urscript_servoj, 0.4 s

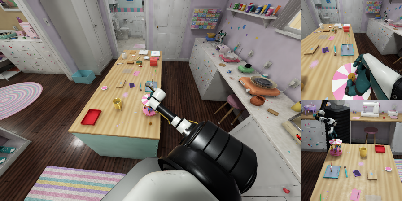R joints 2 34 94 3 -56 93, 505 -481 202, 54 20 -82, 34 -94 -1, 27, tips 16 17 106, 16 76 108, 6 44 74, -10 40 66, -22 39 60. Torso joints 458. Base. Head -44 47. Camera 48 -58 803, 50 -47 -73, -69 -72 0
servoj([0.0357, 0.5920, 1.6396, 0.0466, -0.9851, 1.6226])
rq_move(182)
set_thumb([0.016, 0.017, 0.106])
set_index([0.016, 0.076, 0.108])
set_middle([0.006, 0.044, 0.074])
set_ring([-0.010, 0.040, 0.066])
set_little([-0.022, 0.039, 0.060])
set_torso([0.458])
set_base([0.000, 0.000, 0.0000])
set_head([-0.7616, 0.8125])

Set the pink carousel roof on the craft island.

servoj([0.0341, 0.5559, 1.5779, 0.0108, -0.9123, 1.6141])
rq_move(196)
set_thumb([0.016, 0.021, 0.106])
set_index([0.016, 0.072, 0.108])
set_little([-0.021, 0.039, 0.060])
set_base([0.000, 0.000, 0.0002])
